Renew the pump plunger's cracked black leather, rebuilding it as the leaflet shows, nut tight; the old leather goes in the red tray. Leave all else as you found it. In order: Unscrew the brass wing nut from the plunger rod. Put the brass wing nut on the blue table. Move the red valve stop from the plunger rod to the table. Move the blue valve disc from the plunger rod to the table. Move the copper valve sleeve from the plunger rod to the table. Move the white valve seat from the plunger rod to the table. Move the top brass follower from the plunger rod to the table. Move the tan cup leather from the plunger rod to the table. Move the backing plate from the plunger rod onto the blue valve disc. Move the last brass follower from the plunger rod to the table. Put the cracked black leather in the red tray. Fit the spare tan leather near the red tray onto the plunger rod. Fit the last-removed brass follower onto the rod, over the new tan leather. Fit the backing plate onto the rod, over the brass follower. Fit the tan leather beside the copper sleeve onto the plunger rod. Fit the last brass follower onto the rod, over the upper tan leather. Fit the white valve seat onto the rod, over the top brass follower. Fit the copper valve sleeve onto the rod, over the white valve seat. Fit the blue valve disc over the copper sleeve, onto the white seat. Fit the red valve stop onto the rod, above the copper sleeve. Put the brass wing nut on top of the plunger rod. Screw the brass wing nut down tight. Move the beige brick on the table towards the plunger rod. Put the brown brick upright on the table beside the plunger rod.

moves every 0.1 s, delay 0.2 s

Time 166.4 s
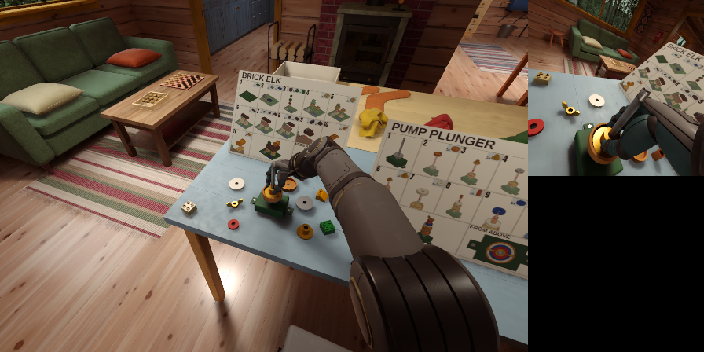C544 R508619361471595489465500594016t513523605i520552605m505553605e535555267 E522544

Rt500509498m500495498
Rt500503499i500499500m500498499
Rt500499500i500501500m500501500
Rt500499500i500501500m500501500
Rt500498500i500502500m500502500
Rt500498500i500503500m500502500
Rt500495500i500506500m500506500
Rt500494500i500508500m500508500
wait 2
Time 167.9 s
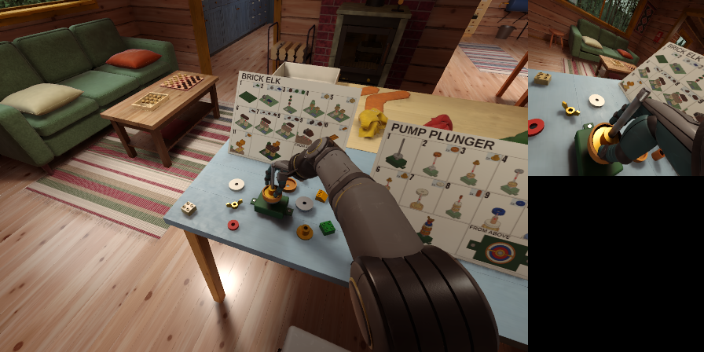C544 R508619361471595489465500594035t513515605i520563605m505563606e535555267 E522544

R520479501500499500500t500486500i500514500m500514500
R539483501500498500500
R556495501500497500500
R561508500500497500500
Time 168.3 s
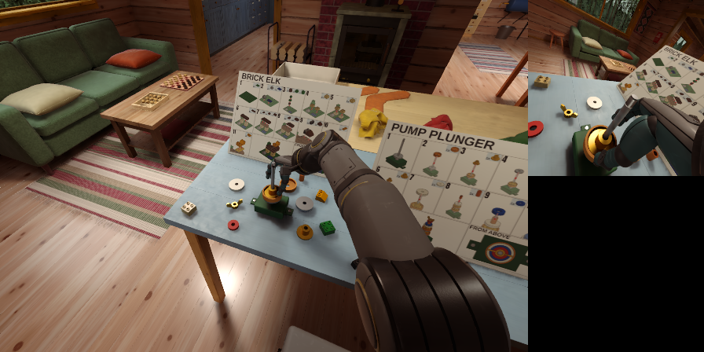C544 R511614362471595489465500594059t513504605i520575606m505575606e536555266 E522544

R553525500500497500500
R539537500500497500500
R523537500e498509517
R511530500
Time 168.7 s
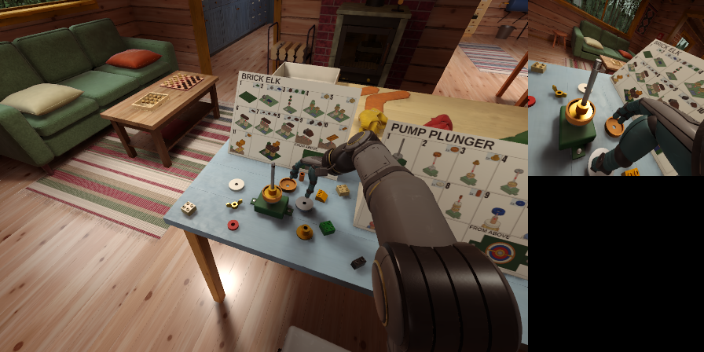C544 R530619362471595488461500592065t513500605i520578605m505578606e541556271 E522544

R504518500500499500500
hold
hold
R501500500
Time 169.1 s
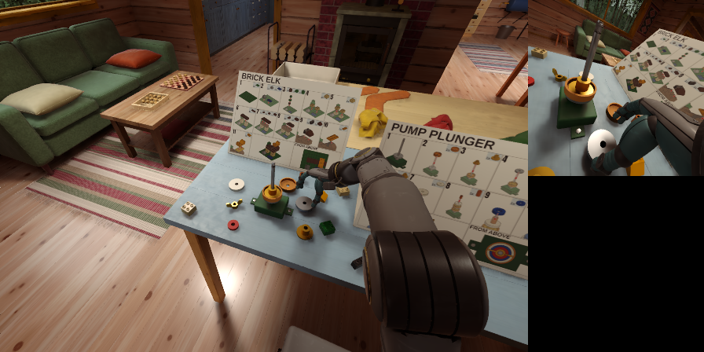C544 R533627362471595488460500592065t513500605i520578605m505578606e540557274 E522544

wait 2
R501510500
R500520501
R500524501
R500520500
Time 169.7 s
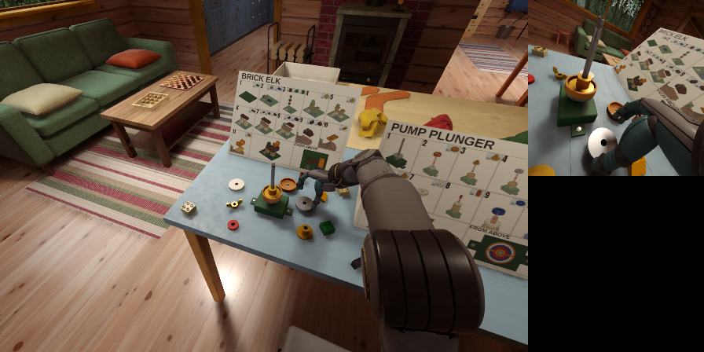C544 R533630362472595487459500591065t513500605i520578605m505578606e539558275 E522544

R501513500
R501508500
hold
hold
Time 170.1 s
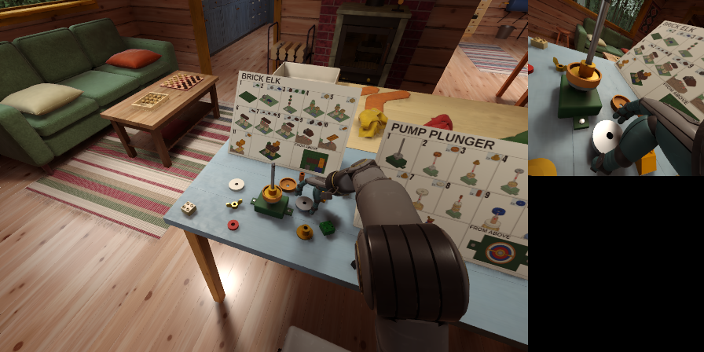C544 R533636362472595487460500591065t513500605i520578605m505578606e539559277 E522544

hold
Rt500502500i500498500m500498500
Rt500504500i500495500m500495500
Rt500504500
Rt500504500i500495500m500495500
Rt500504500i500495500m500495500
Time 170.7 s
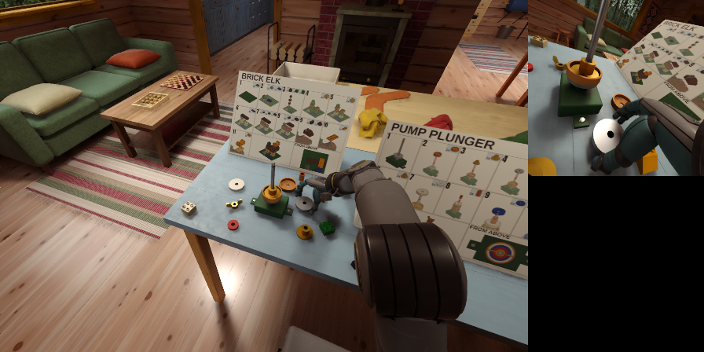C544 R533636362472595487460500591062t513502605i520576605m505577606e539560277 E522544

Rt500504500i500495500m500495500
Rt500504500i500495500m500495500
Rt500504500i500495500m500495500
Rt500499500i500501500m500494500
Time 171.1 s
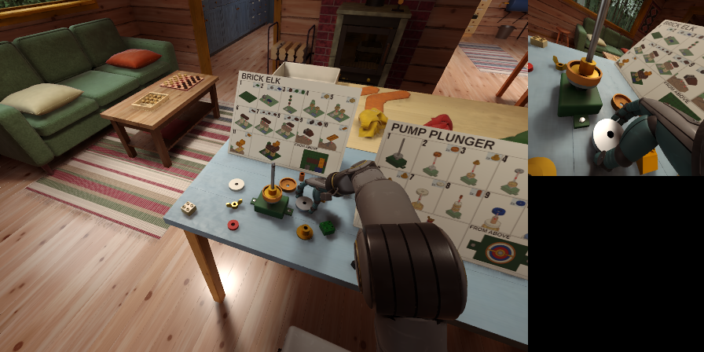C544 R533636362472595487460500591051t513506605i520570605m505571606e539560277 E522544

Rt500502500i500499500m500499499
Rt500507500i500498500m500498499
Rt501513500i500495500m500497499
R500498500t501512499m500495499
R500490500t500512499i499494499m500494499
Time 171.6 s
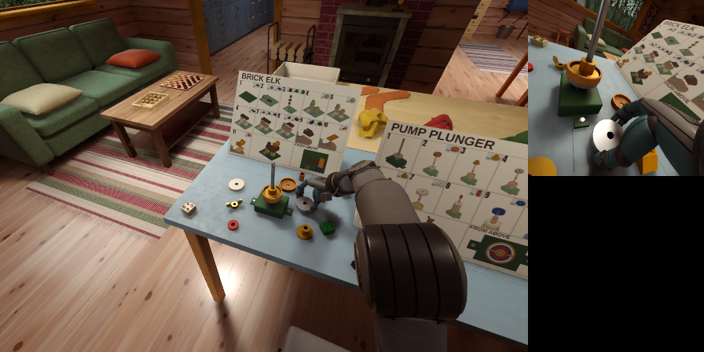C544 R533636362472595487460500591047t513508605i520568606m505568605e539560277 E522544

R500478500i499493499
R498460500500501500500
R495446499t501511499
R490437499500502500500
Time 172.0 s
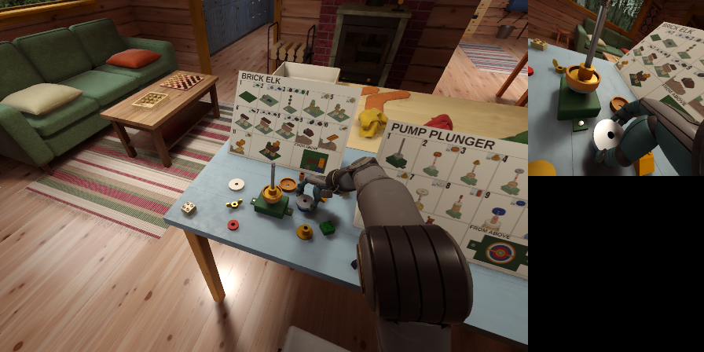C544 R533632362472595487460500591046t512508605i520568605m505568605e539559276 E522544

R485434499
R479434499500502500500
R475435499500502500500e497495486
R472437499e494497491
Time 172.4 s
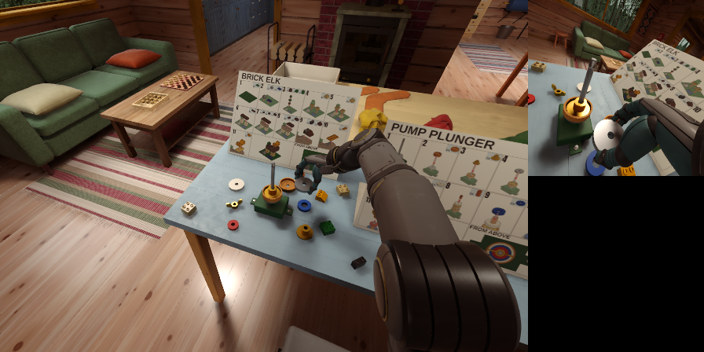C544 R529612362472595488461500592046t512508605i520567605m505567605e541555270 E522544

R469438499500502500500
R465441499
R463449499
R468479499500501501500
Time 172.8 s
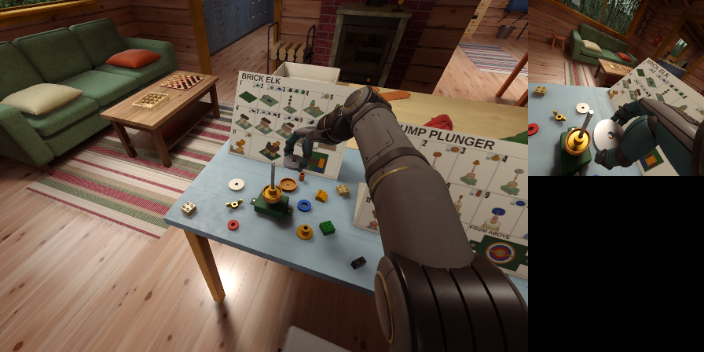C544 R520592362472595488463500593046t512508605i520567605m505567605e540554266 E522544

R476510499
R486526499500501501500
R494526499
R499516500
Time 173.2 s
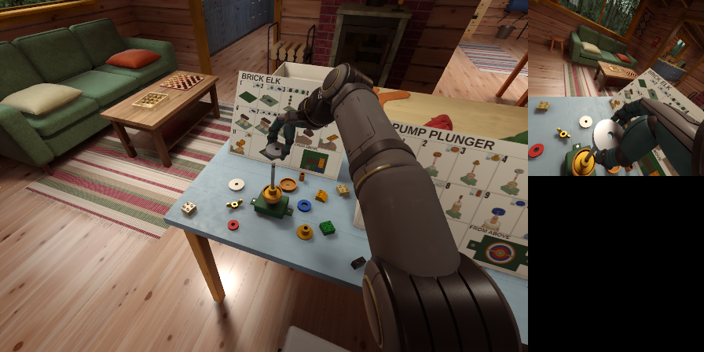C544 R509586361471595489464500593046t512508605i520567605m505567605e537554266 E522544

hold
R501502500
hold
hold
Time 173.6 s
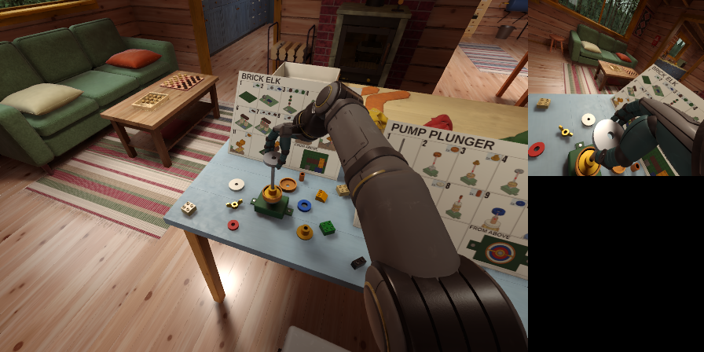C544 R508591361471595489465500594046t512508605i520567605m505567605e537554265 E522544

R501500500
R501501501
R501502500
R501503500
R501504500
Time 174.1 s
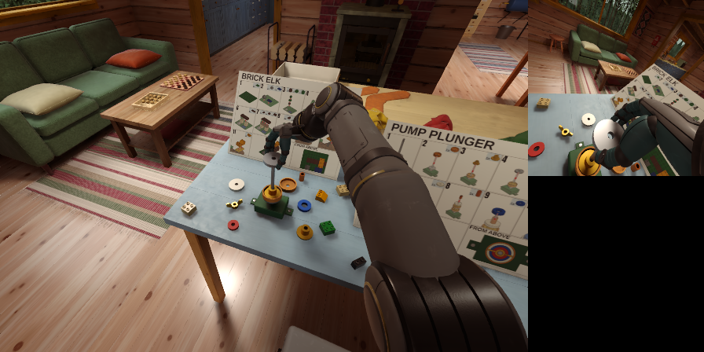C544 R508592361471595489465500594046t512508605i520567605m505567605e537554265 E522544

R501505500
R501506500
R501506500
R501504500
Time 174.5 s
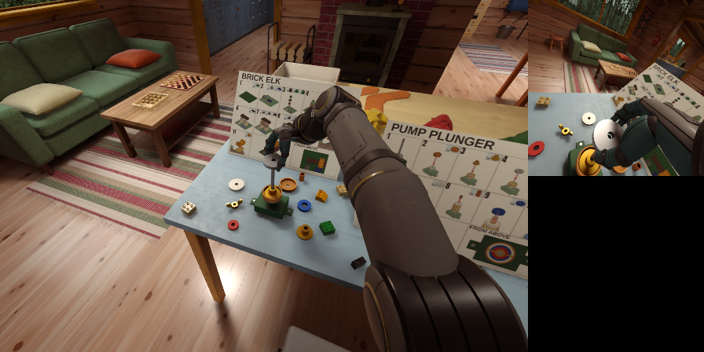C544 R508594361471595489465500594046t512508605i520567605m505567605e537554265 E522544

R501502500
hold
hold
hold
